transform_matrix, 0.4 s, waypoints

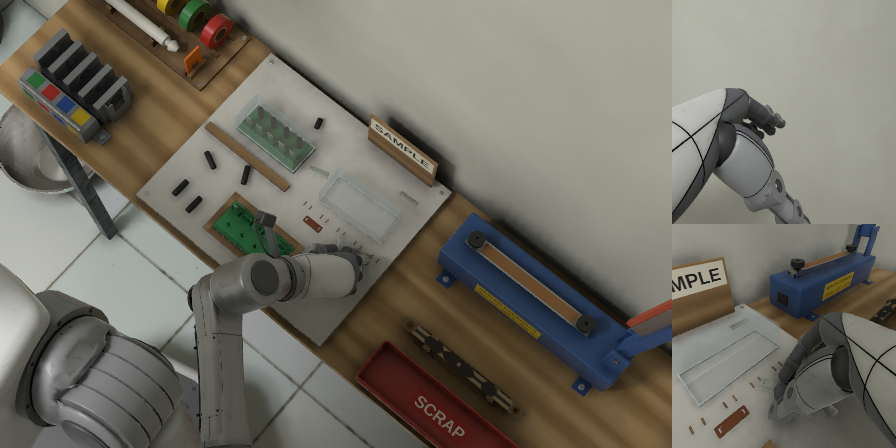R 454 -309 4, 51 14 -85, 27 -96 0, 0, tips 18 41 122, 20 62 124, 7 47 76, -11 43 68. L 442 55 699, 36 -89 -28, -91 -26 -33, 104, tips 9 10 133, 25 -112 135, 7 -113 135, -11 -113 131. Camera -13 -516 1665, 29 13 -95, 44 -90 1
right matrix: 0.819 0.270 0.507 0.454 0.229 -0.963 0.143 -0.309 0.526 -0.001 -0.850 0.004; gripper: 0.000; thumb: 0.018 0.041 0.122; index: 0.020 0.062 0.124; middle: 0.007 0.047 0.076; ring: -0.011 0.043 0.068
left matrix: -0.221 -0.907 0.360 0.442 -0.374 -0.262 -0.890 0.055 0.901 -0.331 -0.281 0.699; gripper: 0.104; thumb: 0.009 0.010 0.133; index: 0.025 -0.112 0.135; middle: 0.007 -0.113 0.135; ring: -0.011 -0.113 0.131

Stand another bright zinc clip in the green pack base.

right matrix: 0.820 0.269 0.505 0.454 0.228 -0.963 0.144 -0.309 0.525 -0.003 -0.851 0.015; thumb: 0.019 0.045 0.121; index: 0.019 0.058 0.123; middle: 0.007 0.047 0.072; ring: -0.011 0.044 0.064
left matrix: -0.222 -0.906 0.360 0.442 -0.374 -0.262 -0.890 0.055 0.900 -0.332 -0.281 0.699
